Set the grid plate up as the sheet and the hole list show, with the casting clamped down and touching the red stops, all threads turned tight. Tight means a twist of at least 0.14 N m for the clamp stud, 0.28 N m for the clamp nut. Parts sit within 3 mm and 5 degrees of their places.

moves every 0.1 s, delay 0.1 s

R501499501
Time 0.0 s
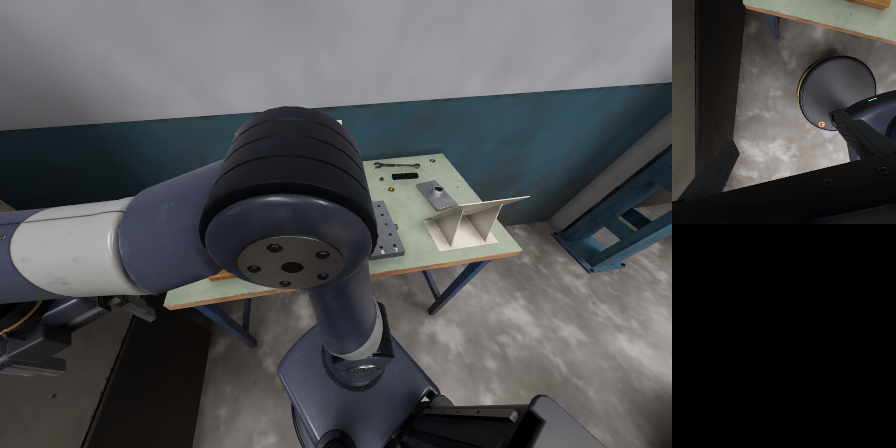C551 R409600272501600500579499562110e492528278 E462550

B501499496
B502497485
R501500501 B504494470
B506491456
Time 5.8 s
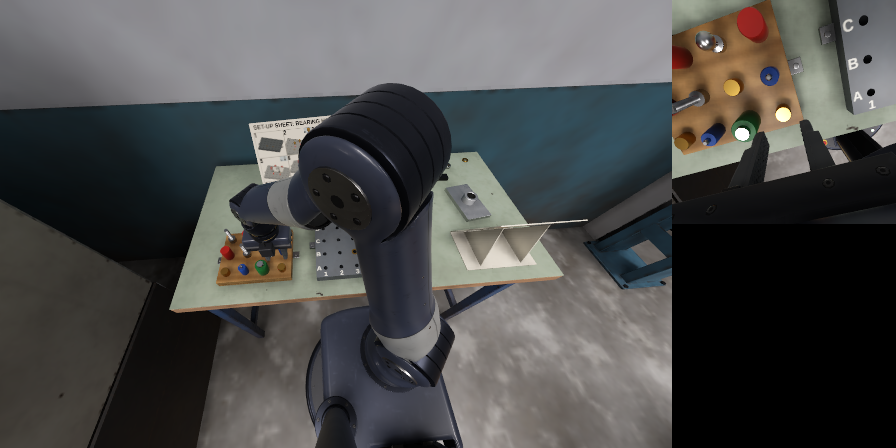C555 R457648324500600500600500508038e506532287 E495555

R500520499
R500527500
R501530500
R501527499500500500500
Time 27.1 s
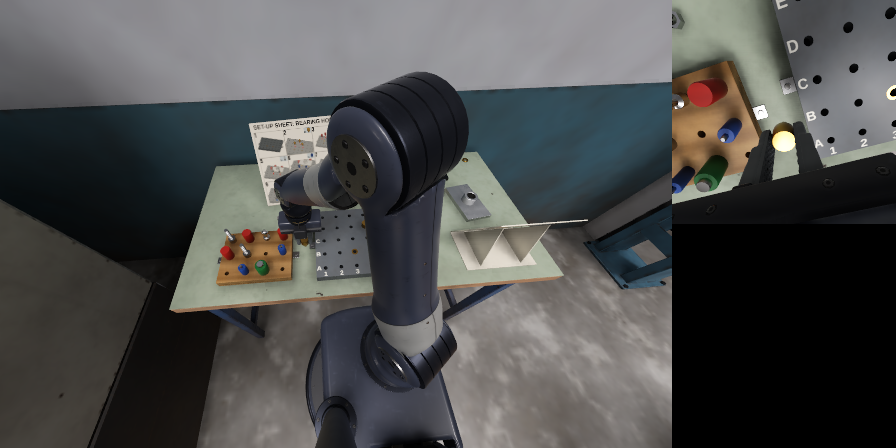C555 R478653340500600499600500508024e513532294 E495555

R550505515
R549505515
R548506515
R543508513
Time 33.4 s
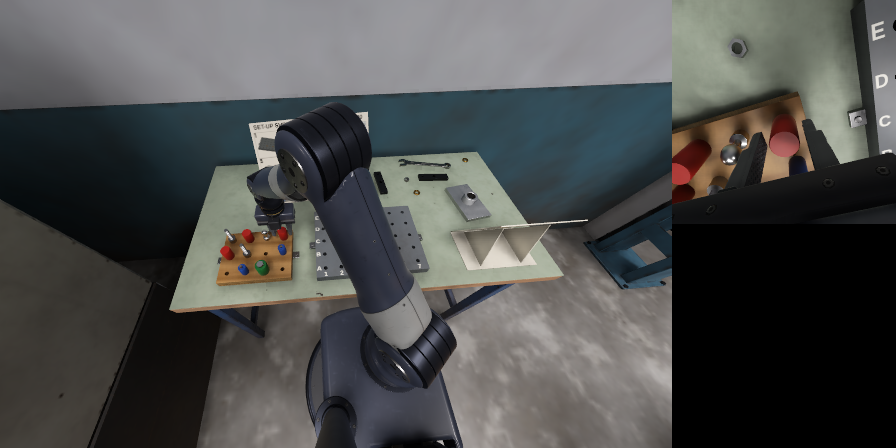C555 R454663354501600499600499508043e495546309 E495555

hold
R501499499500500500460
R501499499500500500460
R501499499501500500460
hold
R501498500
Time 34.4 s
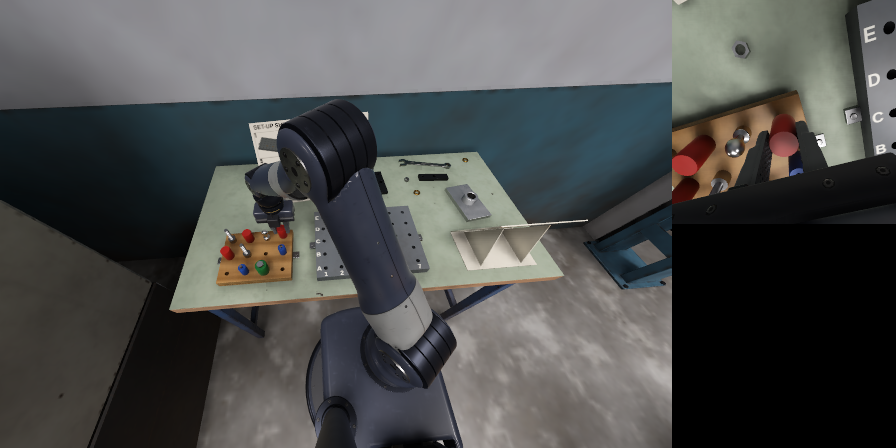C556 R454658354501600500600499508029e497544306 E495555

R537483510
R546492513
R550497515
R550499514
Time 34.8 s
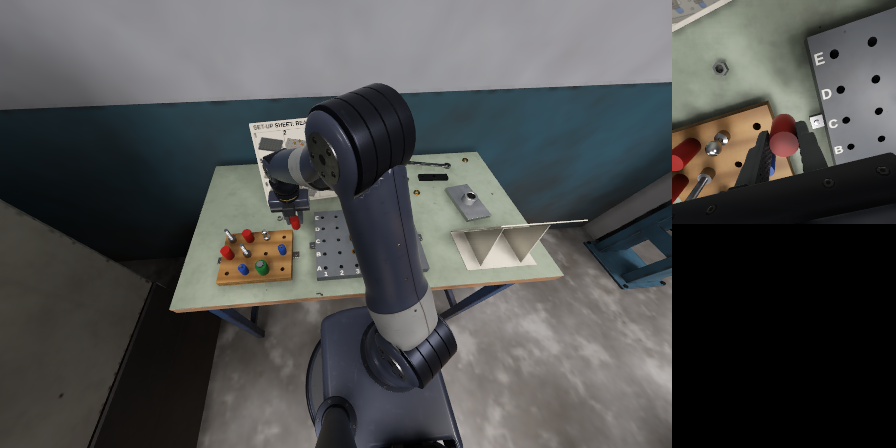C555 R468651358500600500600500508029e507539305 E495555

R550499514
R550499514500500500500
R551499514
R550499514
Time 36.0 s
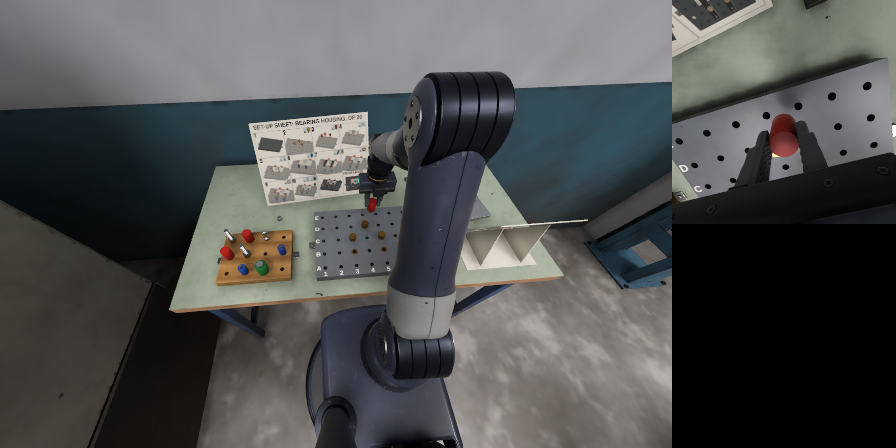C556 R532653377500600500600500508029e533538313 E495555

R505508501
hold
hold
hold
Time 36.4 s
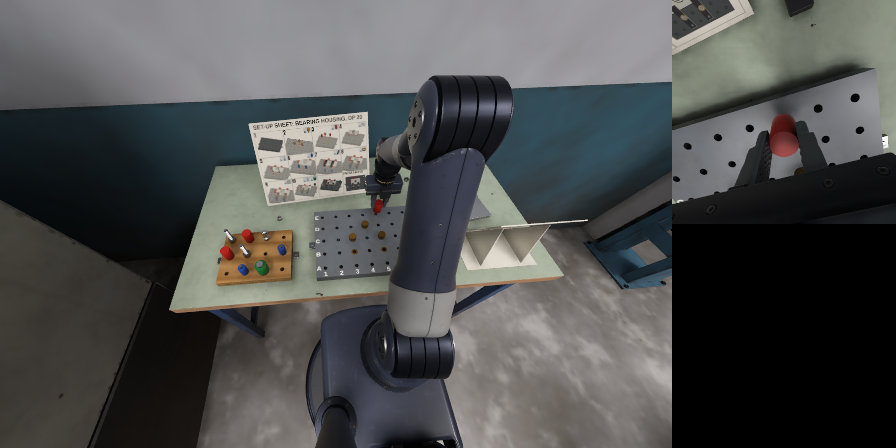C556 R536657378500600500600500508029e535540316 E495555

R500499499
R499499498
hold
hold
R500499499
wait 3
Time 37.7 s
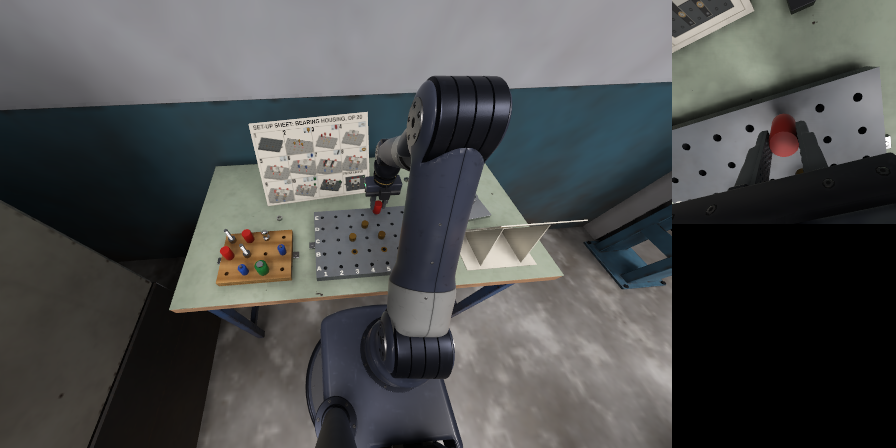C556 R536658378500600500600500508029e535540316 E495555

R500504499
R500504499
R500503499
R500503499
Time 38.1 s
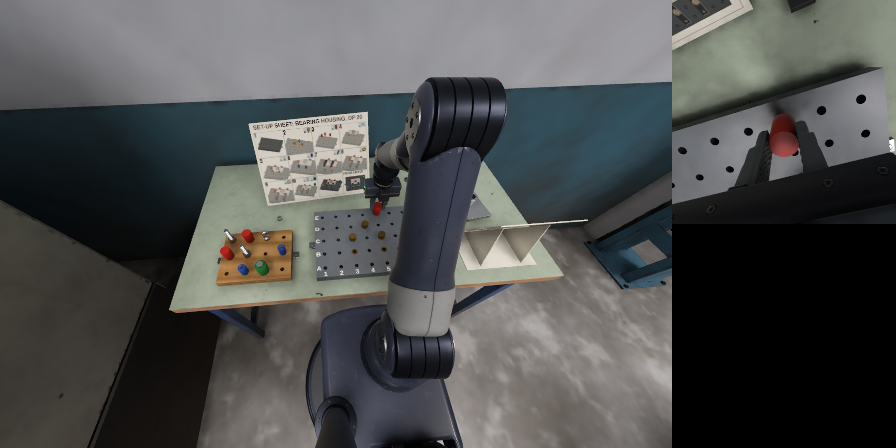C556 R536660378500600500600500508029e535541318 E495555

R500504499
R500504499
R500503499
hold
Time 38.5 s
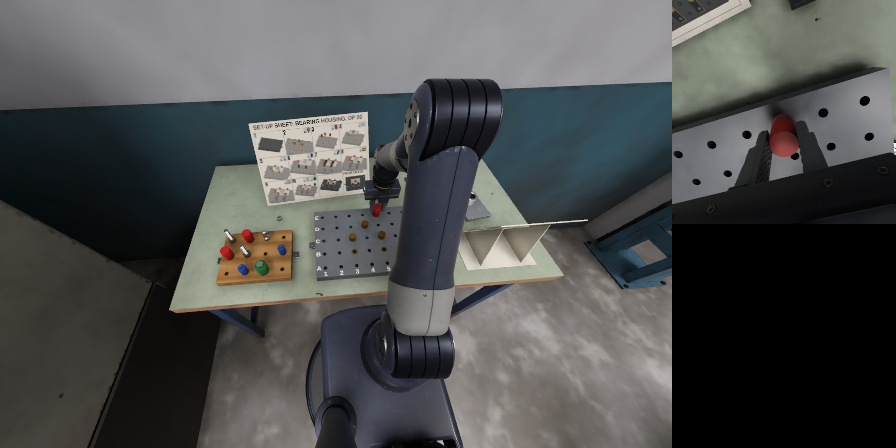C556 R536662378500600500600500508029e535542319 E495555

hold
R500499499
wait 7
R500499499500500500514
hold
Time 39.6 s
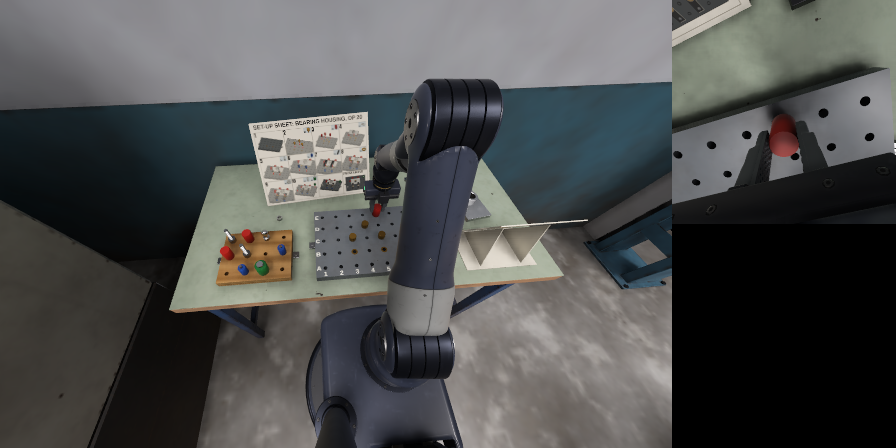C556 R536662378500600500600500508030e535542319 E495555

hold
hold
R501498500
R501488499
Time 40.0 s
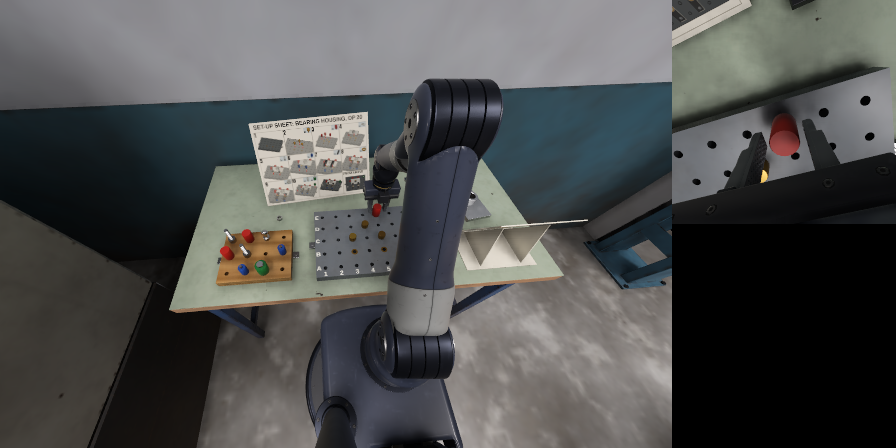C556 R536662378500600500600500508043e535542319 E495555

R499477498
R488473496
R475475494
R462484490
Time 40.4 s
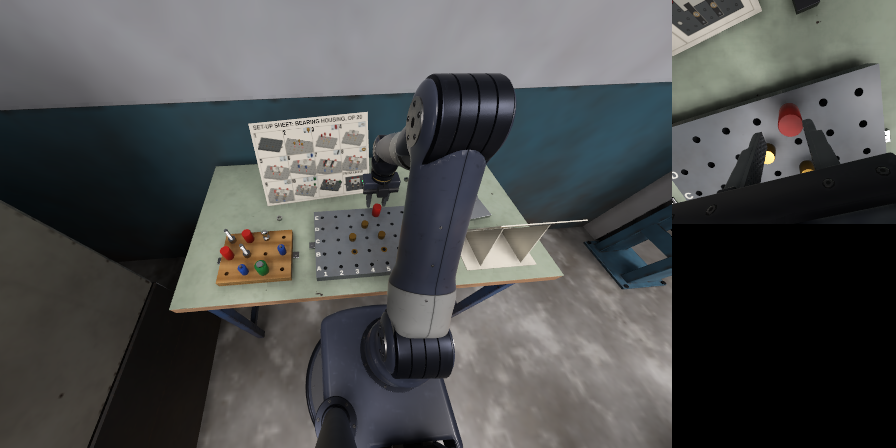C556 R532653377500600500600500508043e534539314 E495555

R453492488
R450497487
R449498486
R448498486
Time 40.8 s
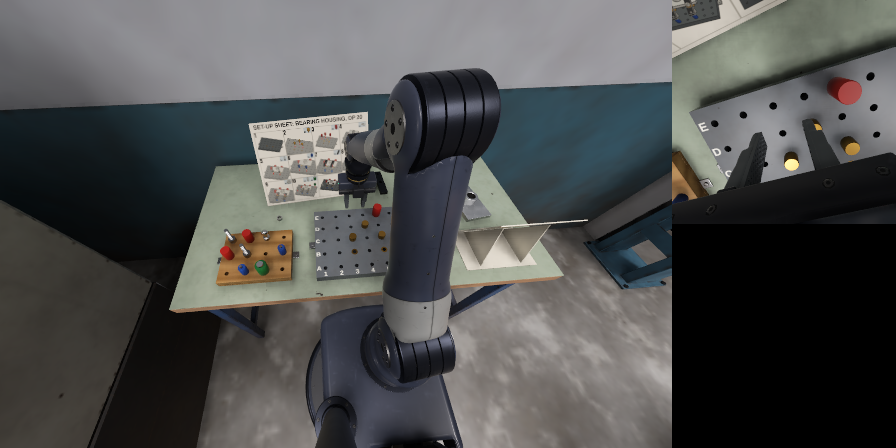C555 R512650372501600500600499508043e526536309 E495555

R448498487
R448498487
R449499487
R450499487
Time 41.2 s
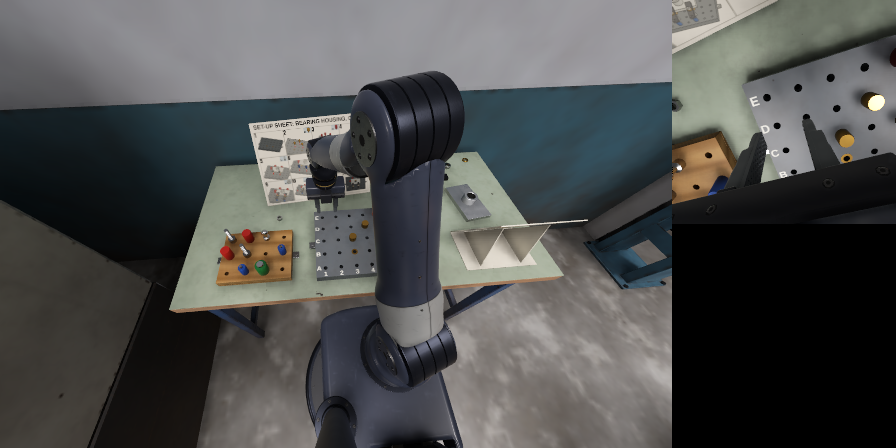C555 R489649366501600500600499508043e517537307 E495555

R448498487
R449498487
R450498487
R450498487
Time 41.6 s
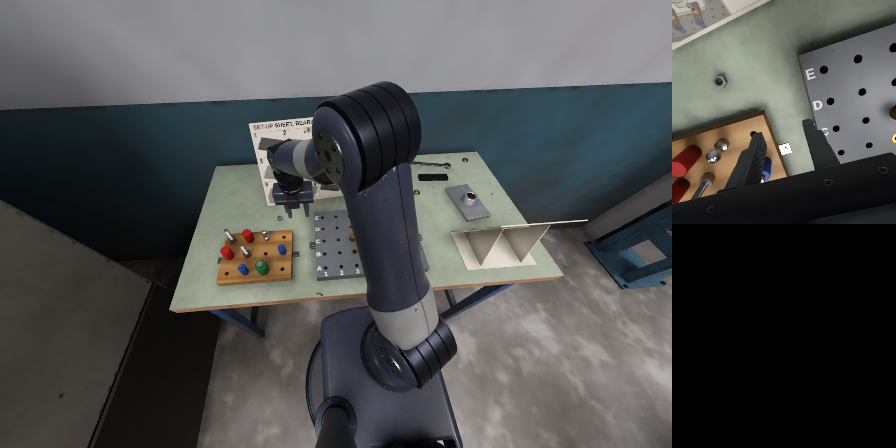C555 R466649361501600500600499508043e507539306 E495555

R450498487
R450499487
R451500487
R451504487
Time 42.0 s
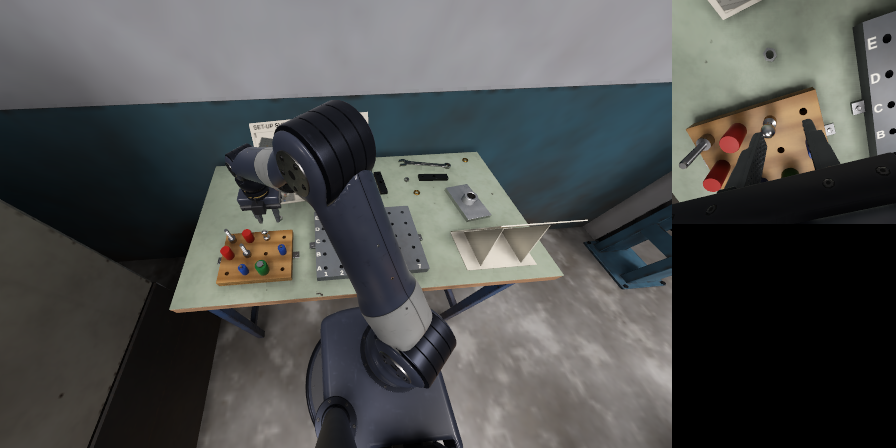C555 R443648355501600500600499508043e496544305 E495555

R454511488
R467522491
R481530495
R493528498
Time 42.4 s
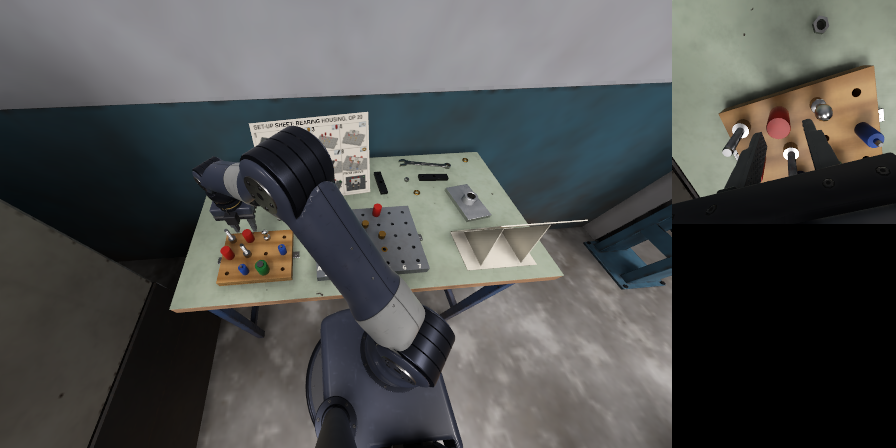C555 R426656351502600500600498508043e484552306 E495555

R499521500
R502511500
hold
hold
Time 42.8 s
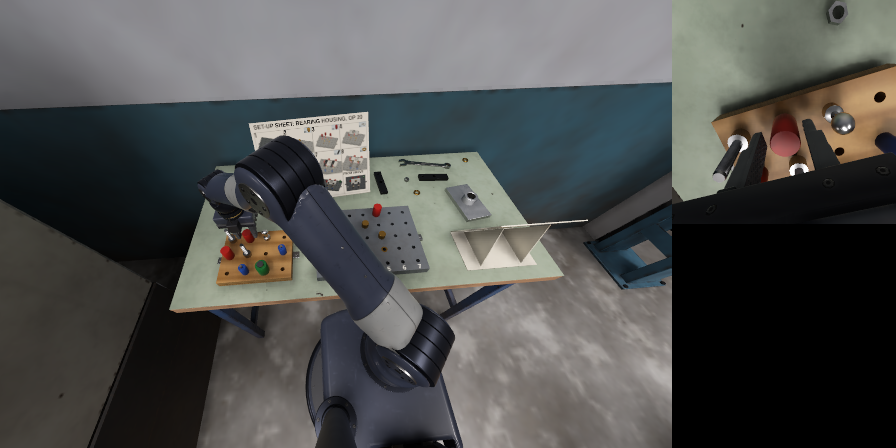C555 R425664351501600500600499508043e480557308 E495555

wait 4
R502498500
hold
hold
hold
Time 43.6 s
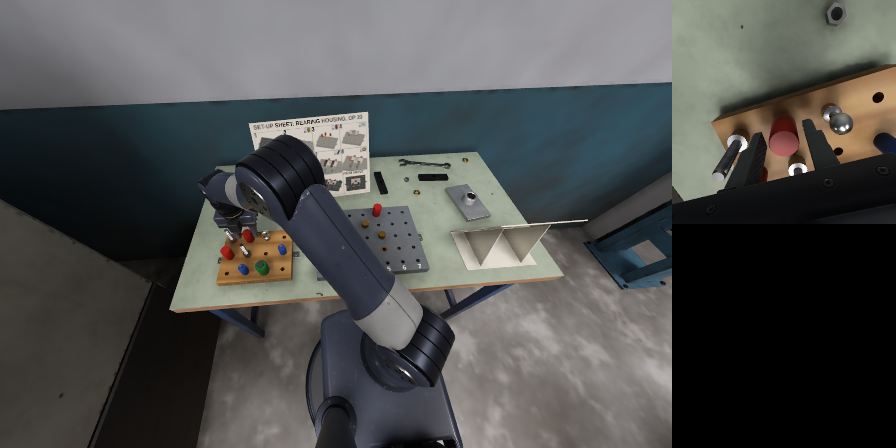C555 R425663351501600500600499508043e480556308 E495555

R501500499500500500460
R501500499500500500460
R501499500500500500460
hold
hold
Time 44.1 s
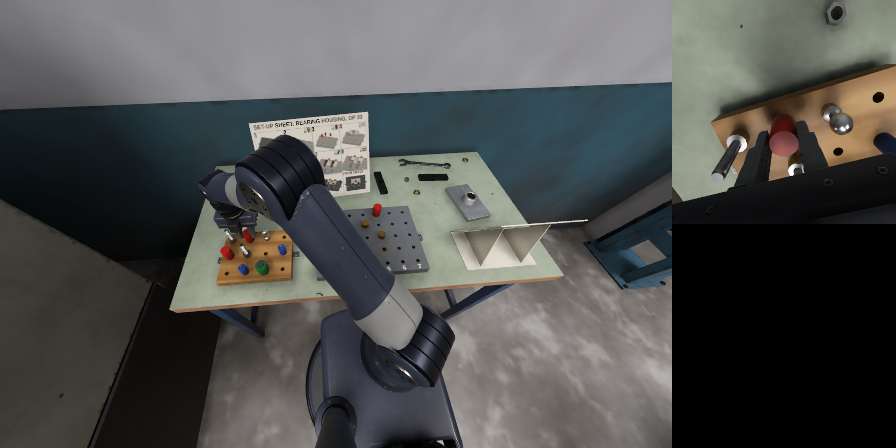C555 R425663351501600500600499508030e480556308 E495555

hold
R501492499
R501479499
R503465500
R507456501
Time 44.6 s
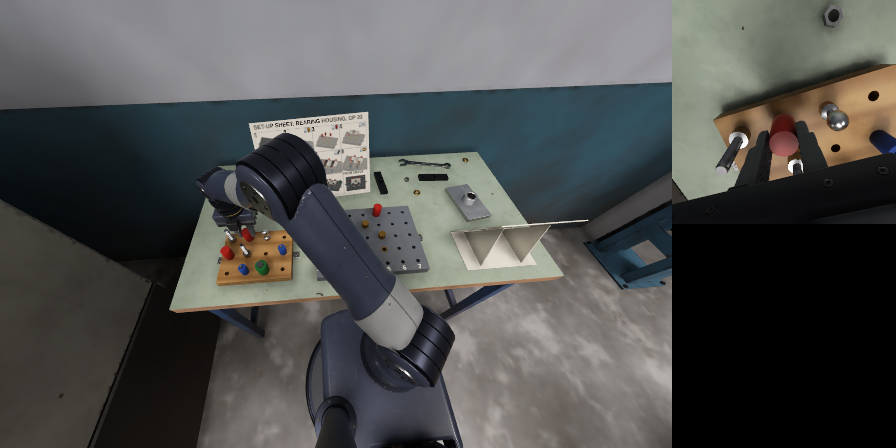C556 R425660351501600500600499508029e481555307 E495555

R517457504
R531466508
R543480511
R548492513
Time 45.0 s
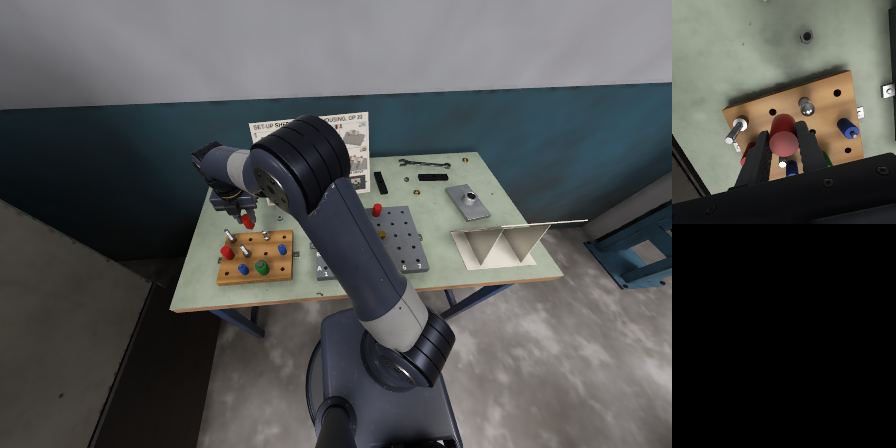C555 R433643353501600500600499508029e490546304 E495555

R550499514
R550504514
R550506513
R550507513
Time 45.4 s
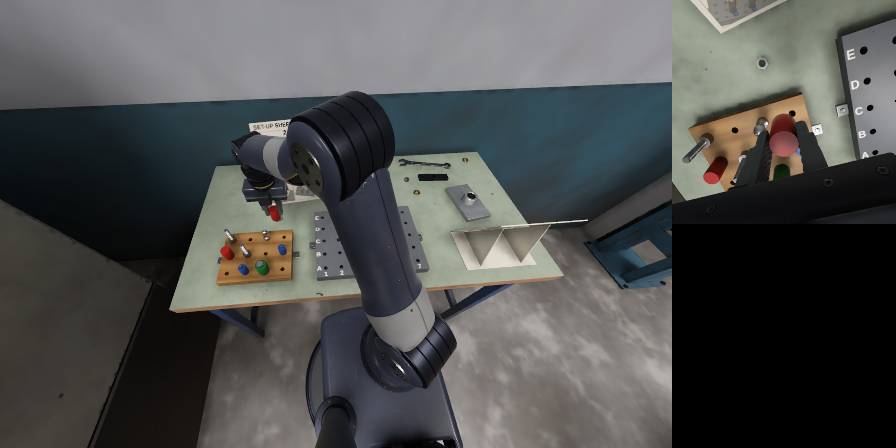C555 R454642359501600500600499508029e501540304 E495555

R550507514
R550507514
R549506513
R549506513
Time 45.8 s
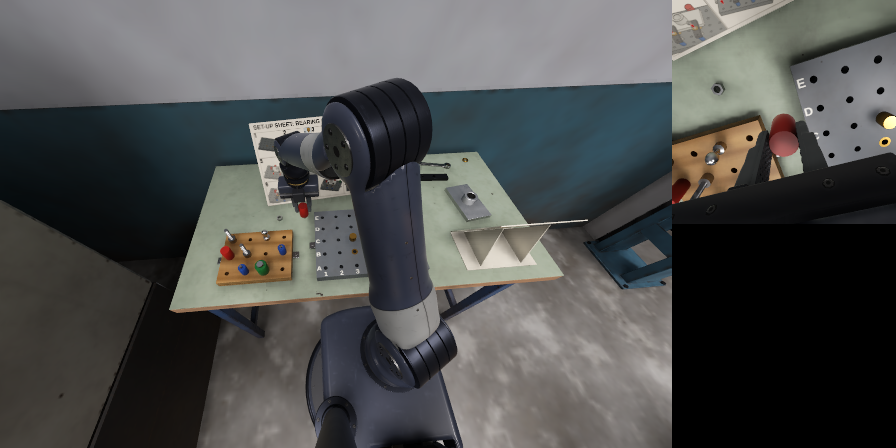C556 R475646366501600500600500508029e511538306 E495555

R549507513
R549507513
R548508513
R544510512
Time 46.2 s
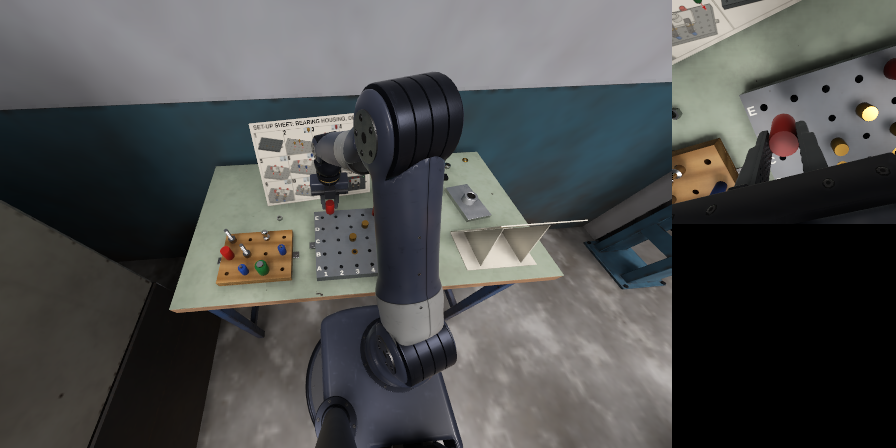C556 R497649372500600500600500508029e519537309 E495555

R534512509
R518513504
R507511501
R503505500
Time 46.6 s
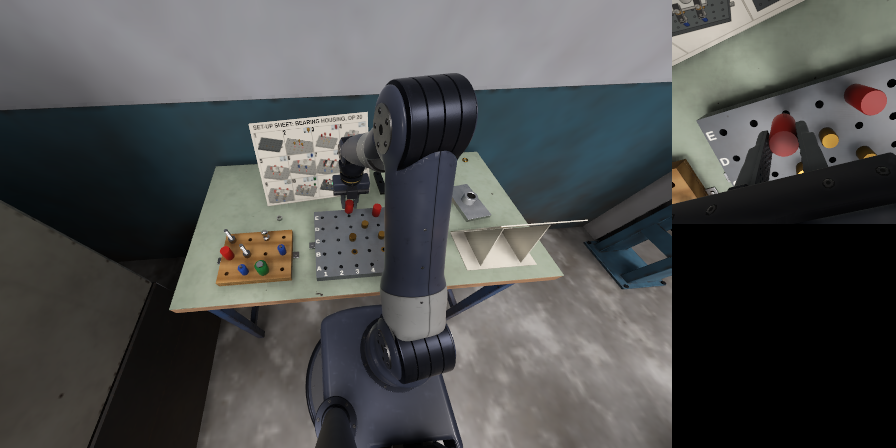C556 R511655376500600500600500508029e524539314 E495555

hold
hold
hold
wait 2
R499499499
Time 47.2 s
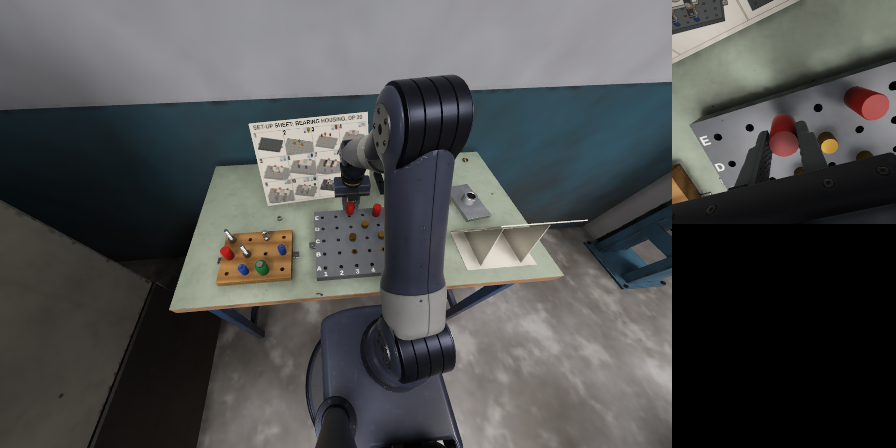C556 R511657376501600500600499508029e524540315 E495555

hold
hold
R501498499
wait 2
R501500499
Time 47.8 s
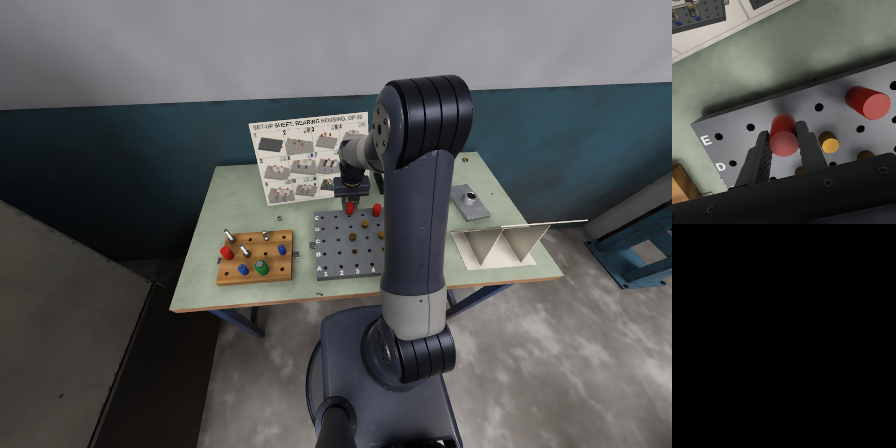C556 R511657376501600500600499508029e524540315 E495555

R501501499
R501502499
R501503499
R501504499
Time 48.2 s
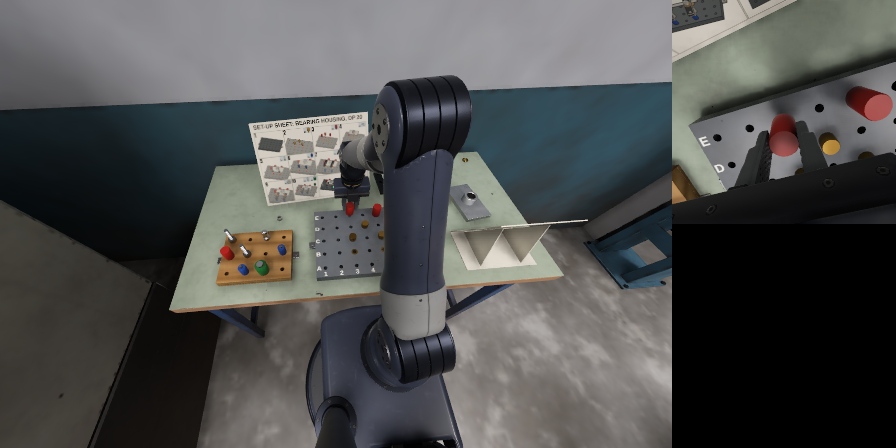C556 R511658376501600500600499508029e524540315 E495555

R500504499
R500503499
R501503499
R501503499
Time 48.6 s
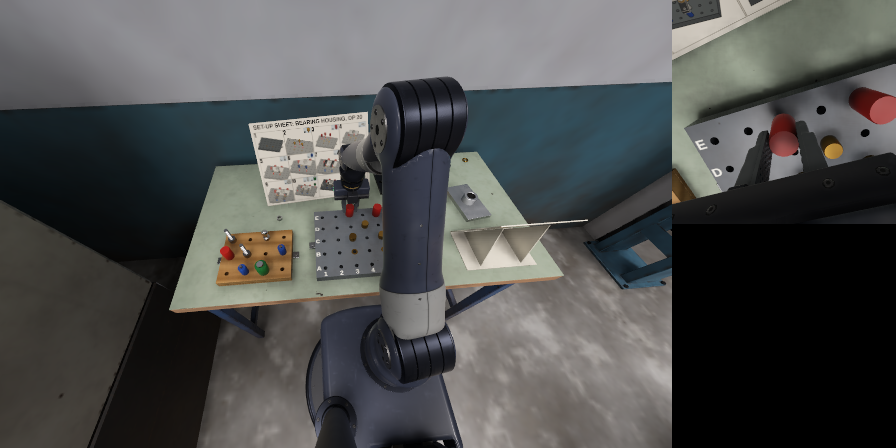C556 R511660376501600500600499508029e524541316 E495555

R501504499
R500504499
R500503499
R500501499
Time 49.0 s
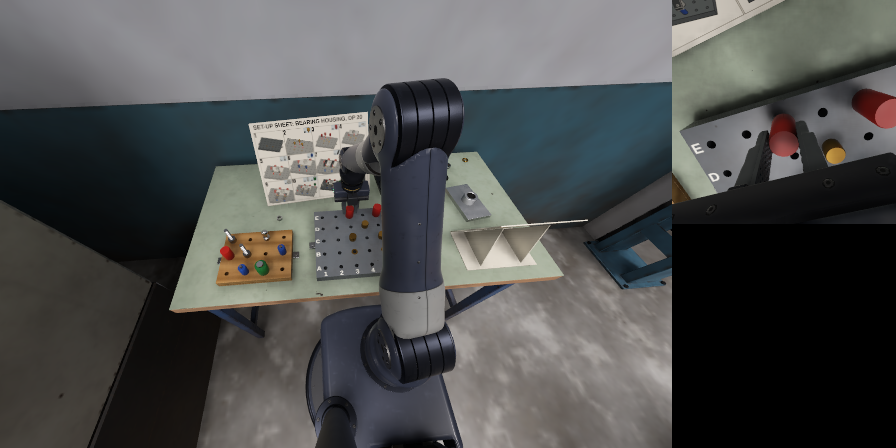C556 R511662376501600500600499508029e523542318 E495555

R501500499
hold
hold
R501499499
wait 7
R501499499500500500514
hold
hold
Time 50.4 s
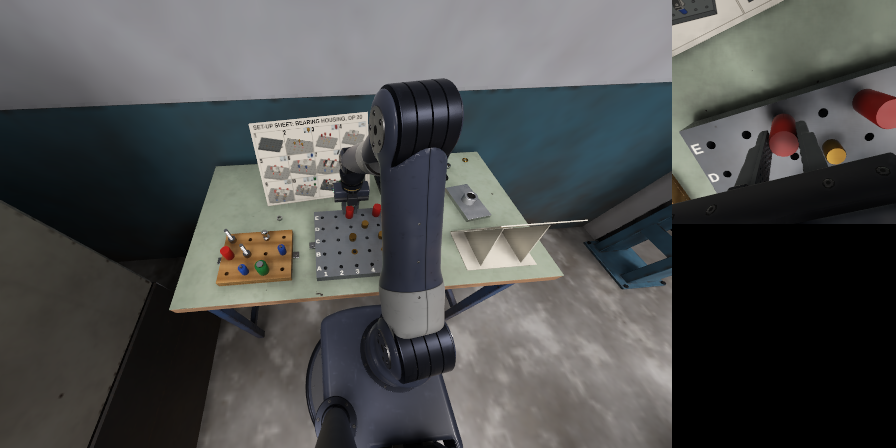C556 R511662376501600500600499508031e523542318 E495555

hold
R500497500
R500486500
R498476498
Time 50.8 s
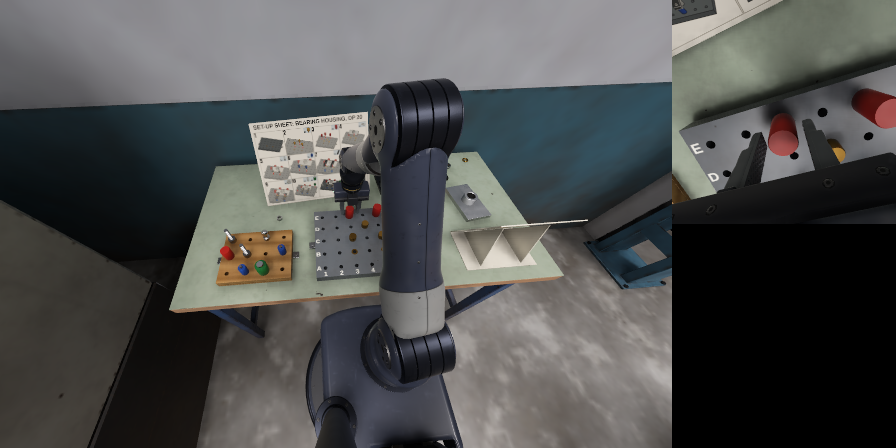C556 R511662376501600500600499508043e523542318 E495555

R489473494
R477476489
R465483485
R456490481
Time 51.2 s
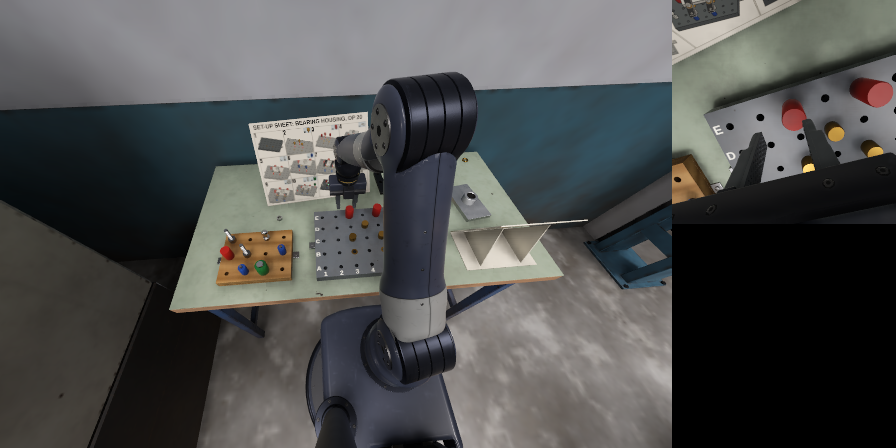C556 R506651374501600500600499508043e522538311 E495555

R452495479
R452496479
R453497480500500501500
R453497480
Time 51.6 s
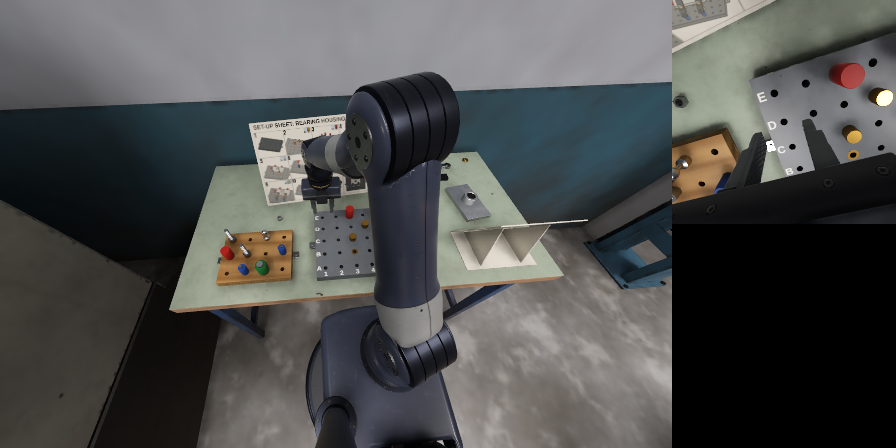C555 R486649365501600500600499508043e515537306 E495555

R453497480
R452497479
R452497479
R453497480
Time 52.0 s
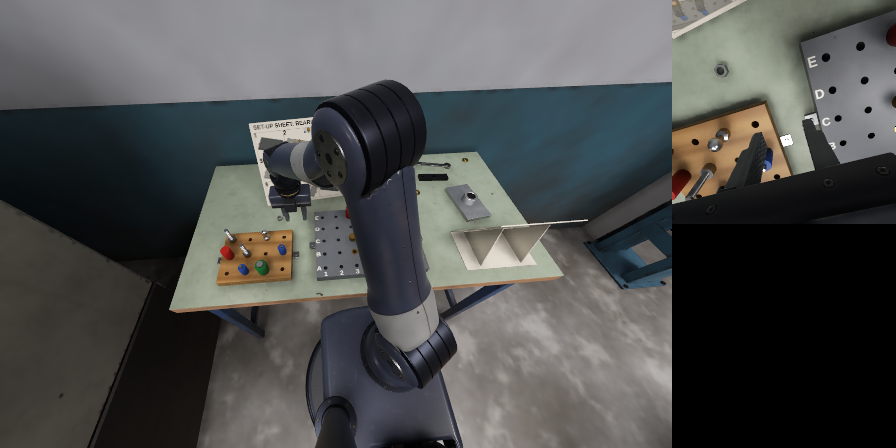C555 R465647357501600500600499508043e506538303 E495555

R453497480
R453497480
R453496479
R454497480
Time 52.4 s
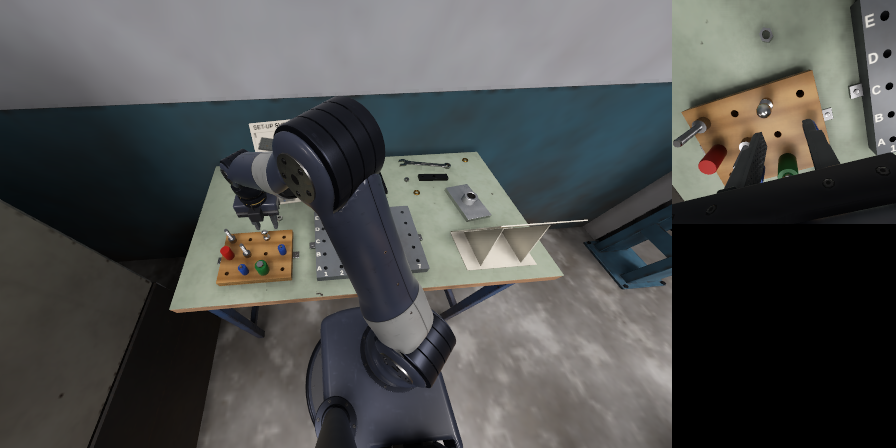C555 R443646348501600500600499508043e496541300 E495555

R453498480
R453501480
R457509481
R464519484
